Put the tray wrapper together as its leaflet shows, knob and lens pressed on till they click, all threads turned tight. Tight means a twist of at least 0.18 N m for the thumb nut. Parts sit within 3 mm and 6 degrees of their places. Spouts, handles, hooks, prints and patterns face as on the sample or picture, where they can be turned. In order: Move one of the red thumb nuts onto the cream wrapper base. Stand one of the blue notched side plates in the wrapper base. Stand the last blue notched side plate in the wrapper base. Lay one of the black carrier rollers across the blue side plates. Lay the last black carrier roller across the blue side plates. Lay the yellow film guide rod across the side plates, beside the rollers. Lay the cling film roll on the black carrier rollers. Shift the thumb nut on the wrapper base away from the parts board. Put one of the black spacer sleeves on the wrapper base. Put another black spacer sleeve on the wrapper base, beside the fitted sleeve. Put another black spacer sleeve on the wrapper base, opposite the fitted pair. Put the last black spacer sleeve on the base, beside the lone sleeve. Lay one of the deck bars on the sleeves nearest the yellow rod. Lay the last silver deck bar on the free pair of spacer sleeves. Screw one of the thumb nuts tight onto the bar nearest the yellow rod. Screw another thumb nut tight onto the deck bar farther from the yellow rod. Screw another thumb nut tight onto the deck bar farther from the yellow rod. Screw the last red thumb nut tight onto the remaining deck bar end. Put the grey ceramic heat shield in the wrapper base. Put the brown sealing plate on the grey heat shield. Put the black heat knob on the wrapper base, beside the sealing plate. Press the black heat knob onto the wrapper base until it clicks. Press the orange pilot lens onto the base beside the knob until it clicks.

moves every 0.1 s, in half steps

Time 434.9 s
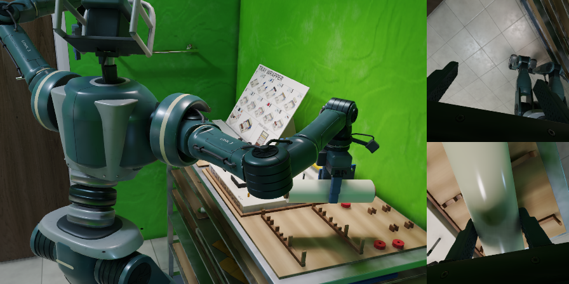C522 R575632488500600500500500400058e526589430 L388583643500600500586500449110e341541586

R515488584500538500500
R515488584500538500500
R516488585502538499500e564512556
R516486585502538499500e562516562
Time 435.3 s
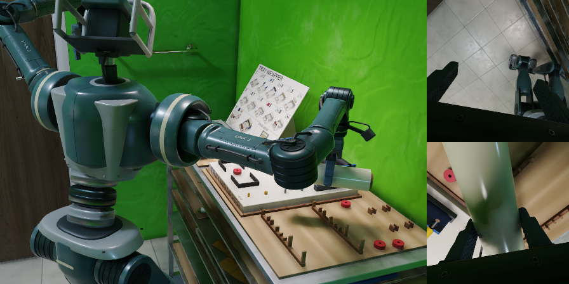C522 R579630507500600500472500404058e541589441 L388583643500600500586500449110e341541585

R516486585500538500500e561516569 L500500500
R516488585500536500500
R516488585500536500500
R515486584500538500500
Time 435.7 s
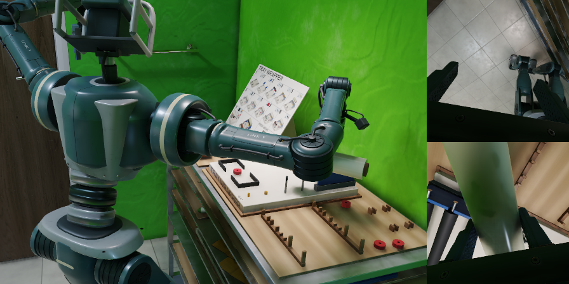C522 R582627525500600499446499416058e553593457 L388583643500600500586500449110e341541586

R515486584501538497500
R516488585502538499500
R516486585500538500500
R515486584500538500500
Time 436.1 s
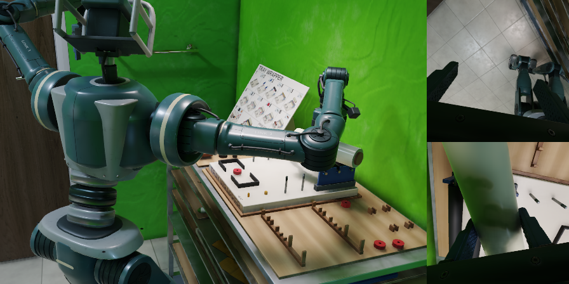C522 R586625544500600499424499435058e561596476 L388583643500600500586500449110e341541586

R515488584502536499500
R515490584502536499500
R515496584499536498500e508488583
R513508576499532498500e501482568 Le502498499
